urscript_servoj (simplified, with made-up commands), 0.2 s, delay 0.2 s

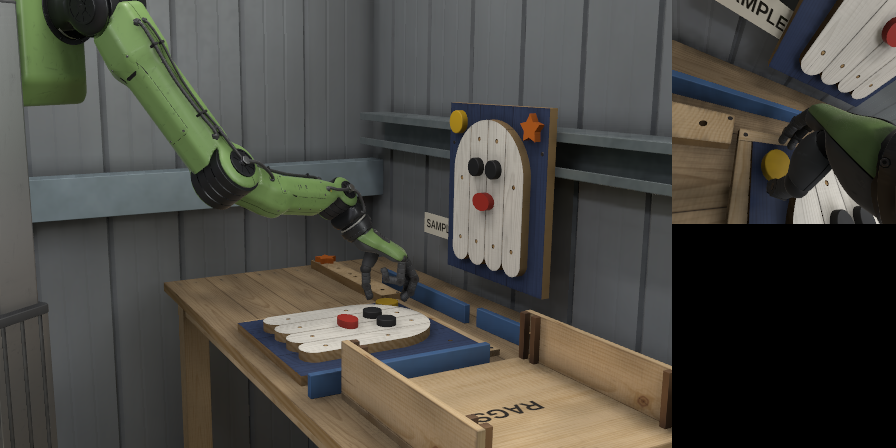R joints 7 33 71 -60 64, 462 -505 46, 0 0 -100, 46 -89 0, 54, tips 15 12 124, 24 81 126, 6 81 125, -10 40 66. Torso joints 900. Base. Camera -963 -1140 486, 87 46 -19, 46 -89 0
servoj([0.1140, 0.5736, 1.2360, -1.0500, 1.1159])
rq_move(113)
set_thumb([0.015, 0.012, 0.124])
set_index([0.024, 0.081, 0.126])
set_middle([0.006, 0.081, 0.125])
set_ring([-0.010, 0.040, 0.066])
set_torso([0.900])
set_base([0.000, 0.000, 0.0000])

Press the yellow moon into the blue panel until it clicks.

servoj([0.1201, 0.5650, 1.1843, -0.9859, 1.0804])
set_thumb([0.015, 0.013, 0.124])
set_index([0.024, 0.081, 0.125])
set_middle([0.006, 0.081, 0.126])
